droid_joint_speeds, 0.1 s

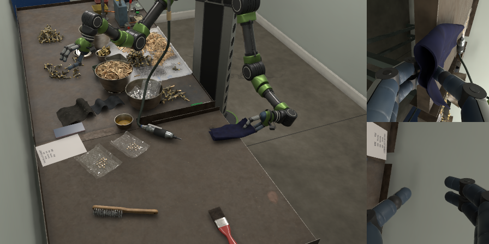R joints 14 52 83 0 -108 0, 827 -407 354, 89 -22 -39, 38 -9 92, 45, tips 0 -32 145, 12 31 146, -12 31 146. L joints 52 19 60 103 -106 82, 523 418 14, 56 -72 -42, 26 -33 91, 0, tips 0 9 146, 12 -5 148, -12 -5 147. Torso joints 511. Camera 2031 684 1286, -71 -29 -64, -40 92 2

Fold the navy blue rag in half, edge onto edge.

[0.00, 0.00, 0.00, 0.00, 0.00, 0.00, 0.64, 0.000, 0.000, 0.000, 0.000, 0.000, 0.000, 0.000, 0.000, 0.000, 0.05, 0.09, -0.33, 0.09, -0.10, -0.16, 1.00, 0.000, 0.000, 0.000, 0.000, 0.000, 0.000, 0.000, 0.000, 0.000, 0.000]
